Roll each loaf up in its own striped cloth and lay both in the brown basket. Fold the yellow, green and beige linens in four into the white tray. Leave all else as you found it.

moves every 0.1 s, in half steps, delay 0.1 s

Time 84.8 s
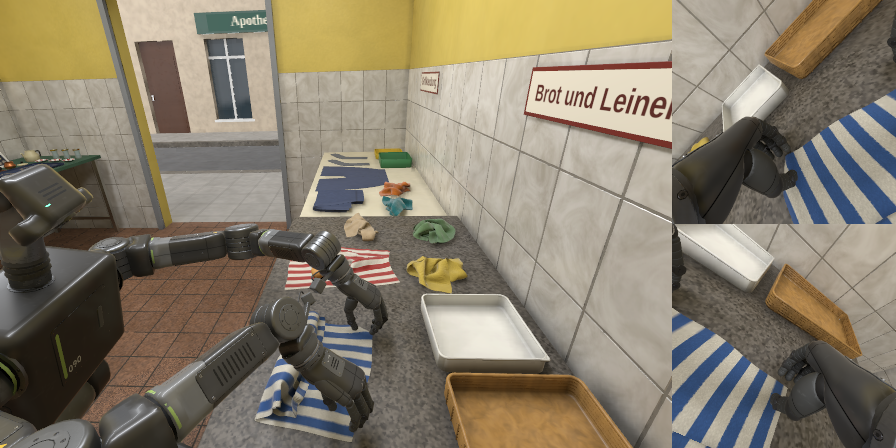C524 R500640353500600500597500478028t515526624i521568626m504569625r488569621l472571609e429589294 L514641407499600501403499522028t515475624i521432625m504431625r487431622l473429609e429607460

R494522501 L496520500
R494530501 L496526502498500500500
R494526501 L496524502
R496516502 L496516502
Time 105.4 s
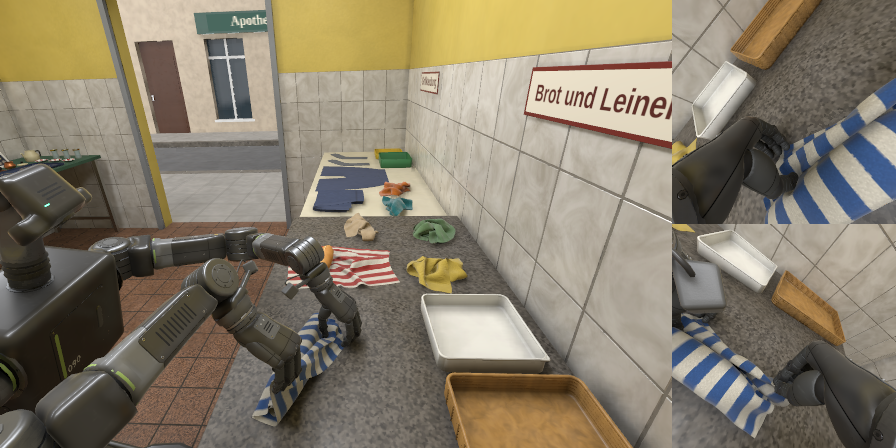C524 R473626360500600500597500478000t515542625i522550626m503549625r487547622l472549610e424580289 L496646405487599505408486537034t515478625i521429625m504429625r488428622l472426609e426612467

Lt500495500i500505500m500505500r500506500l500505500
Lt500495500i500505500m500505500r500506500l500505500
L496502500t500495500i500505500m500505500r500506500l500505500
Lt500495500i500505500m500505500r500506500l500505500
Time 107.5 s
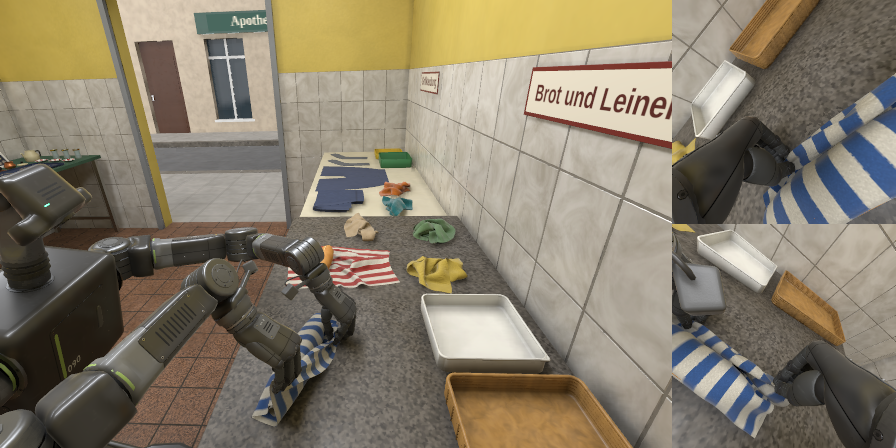C524 R473626360500600500597500478000t515542625i522550626m503549625r487547622l472549610e424580289 L496647405487599505408486537000t515462625i521448626m504449625r487453621l472451609e426613467

hold
hold
L498504502
hold
L498502502
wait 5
L498492502500498498500
L496482502498496496500
L492470503496494496500
L487462505497494494500
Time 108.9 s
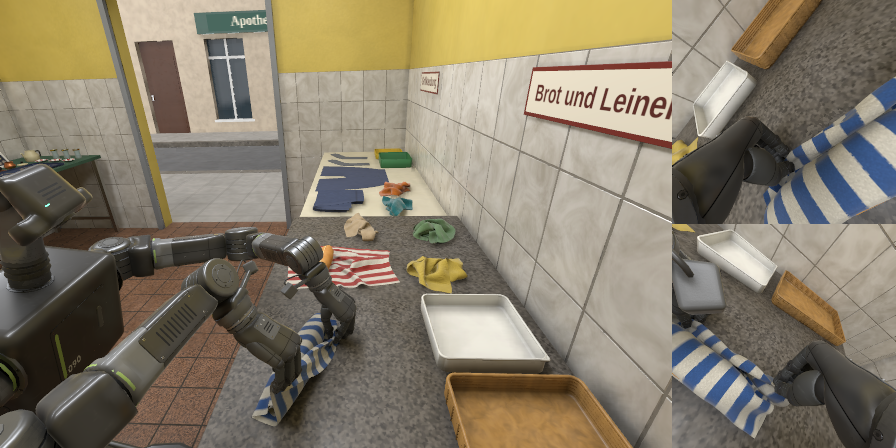C524 R473626360500600500597500478000t515542625i522550626m503549625r487547622l472549610e424580289 L495645405488599505407488535000t515462625i521448626m504449625r487453621l472451609e426612468

L483460506497494492500
L477462506497494490500i498522490
L473466507497494490500
L473470507497494490500
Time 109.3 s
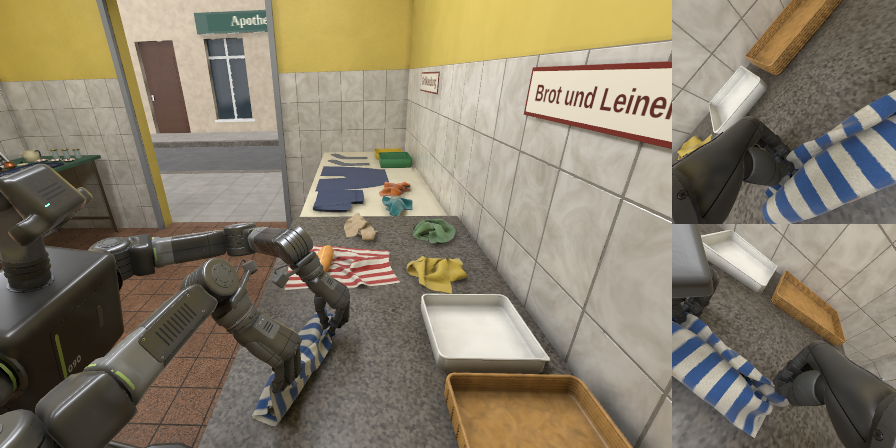C524 R473626360500600500597500478000t515542625i522550626m503549625r487547622l472549610e424580289 L492637406495600502405495531000t515461625i521448626m504449625r487453621l472451609e424610473

L477476506497496492500t504463481
L481484504
L490492503498500498500
Lm501511495
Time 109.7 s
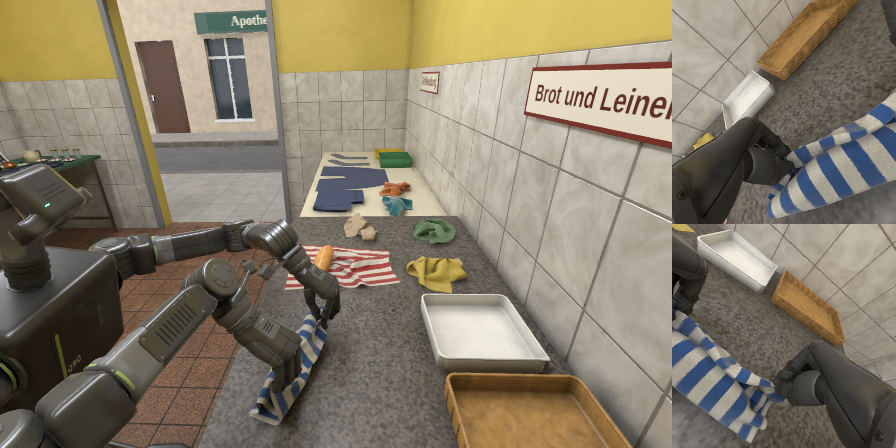C524 R473626360500600500597500478000t515542625i522550626m503549625r487547622l472549610e424580289 L488633407500600500404500529000t516461625i522448626m504449625r487453621l472451609e422610477

Lt504463481
hold
hold
hold
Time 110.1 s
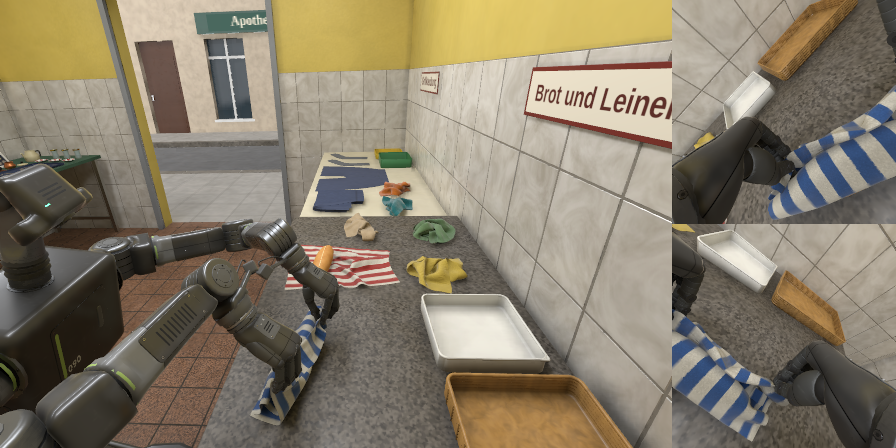C524 R473626360500600500597500478000t515542625i522550626m503549625r487547622l472549610e424580289 L488633407500600500404500529000t516461625i522447626m504449626r487453621l472451609e422610477

R490498503 L492494501
R479500504 L484490502i497523489
R469500505500502500500 L475486503
R465502506500504500500 L471486505
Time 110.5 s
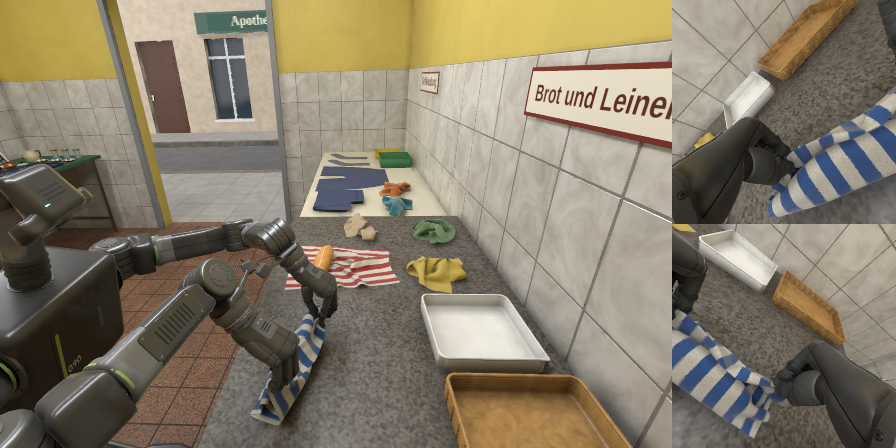C524 R470626360500600500597500478000t515542625i522550626m503549625r487547622l472549610e424579289 L486632407500600500404500529000t515461625i521447626m504449626r487453621l472451609e421609478

R463504508500504500500 L469488509502498500500t504463481
R463506510 L469492509
R463508510500504500500 L467496508502500502500e490494517
R465512508 L467498506e488496519
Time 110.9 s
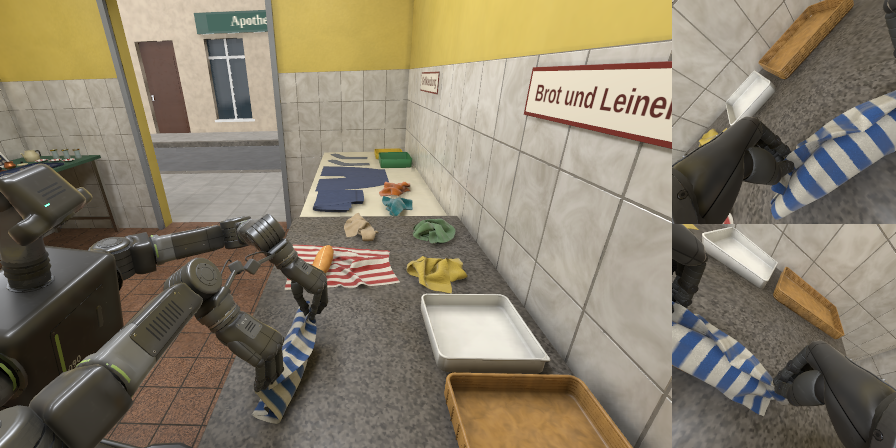C524 R463628362500600500597500475000t515543625i522550626m503549625r487547622l472549610e424579290 L480630409500600500404500528000t515461625i521447626m504449626r487453621l472451609e419608481

R467516506500504500500 L469502507
R469520507 L469506509
R473520507500502502500 L473508509
R477518506 L477508508
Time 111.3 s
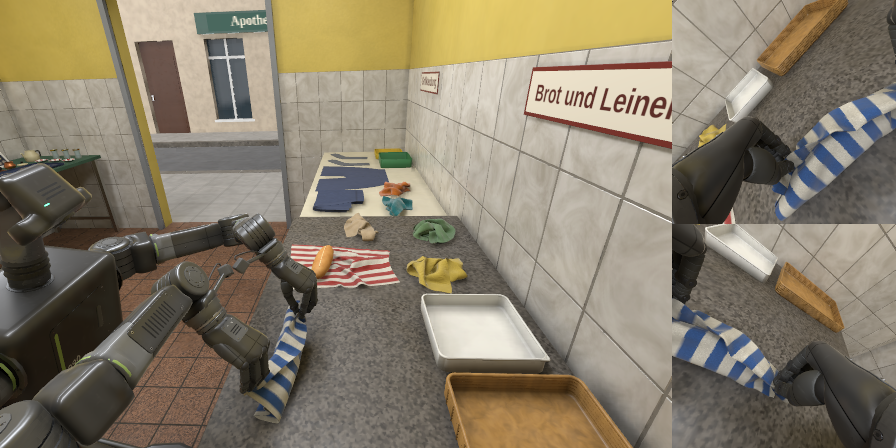C524 R456632364500600500596500473000t515543625i522550626m503549625r487547622l472549610e426580292 L473631411500600501404500529000t515461625i521447626m504449626r487453621l472451609e416609485

R481516504500502500500 L481508504
R488510503 L486506502
R494504501
L496498500
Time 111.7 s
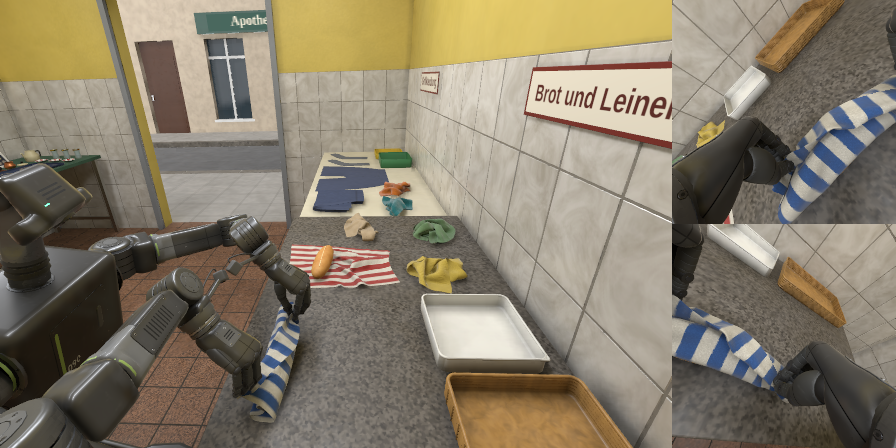C524 R453635365500600500596500472000t515543625i522550626m503549625r487547622l472549610e426580293 L470633412499600501404499529000t515461625i521447626m504449626r487453621l472451609e415610487

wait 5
L498498498
hold
hold
hold
R494502497 L494494501
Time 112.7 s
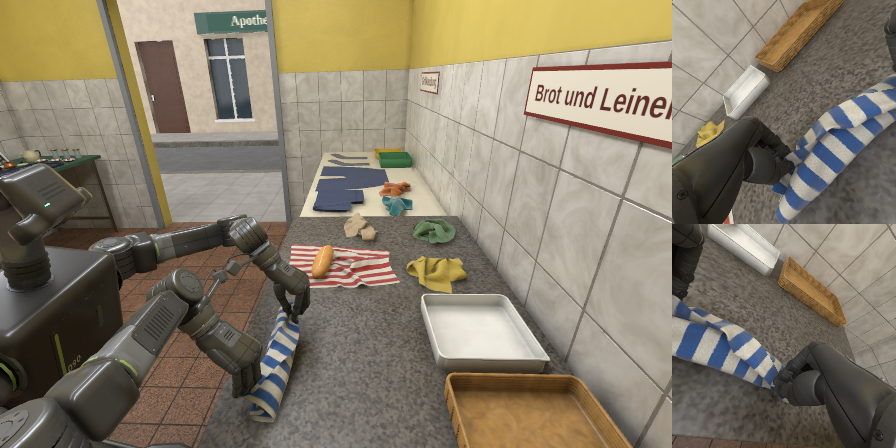C524 R453635365500600500596500472000t515543625i522550626m503549625r487547622l472549610e426580293 L470633412499600501404499529000t515461625i521447626m504449626r487453621l472451609e415610486

R490506495500496500500 L492490503
R485512494500492500500 L487488505498500498500
R483514492500490500500 L485486504
R483516492500490500500 L485484504
